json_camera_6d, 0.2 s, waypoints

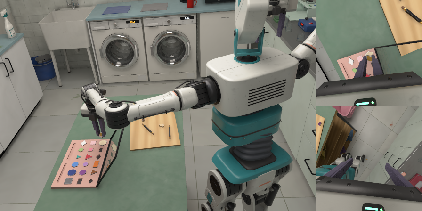R 551 -344 1476, 8 83 55, 92 -27 27, 128. L -282 137 1453, 6 78 63, 97 10 -22, 19. Base. Camera 963, -8 -83 -55
{"right": {"position": [0.551, -0.344, 1.476], "rotation": [-0.371, -0.486, 0.791, 0.925, -0.269, 0.269], "gripper": 0.128}, "left": {"position": [-0.282, 0.137, 1.453], "rotation": [0.236, -0.621, 0.747, 0.970, 0.102, -0.221], "gripper": 0.019}, "base": [0.000, 0.000, 0.000]}

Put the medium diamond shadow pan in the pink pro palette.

{"right": {"position": [0.551, -0.344, 1.476], "rotation": [-0.371, -0.487, 0.791, 0.925, -0.269, 0.269], "gripper": 0.128}, "left": {"position": [-0.291, 0.168, 1.425], "rotation": [0.392, -0.600, 0.697, 0.917, 0.199, -0.345], "gripper": 0.000}, "base": [0.000, 0.000, 0.000]}
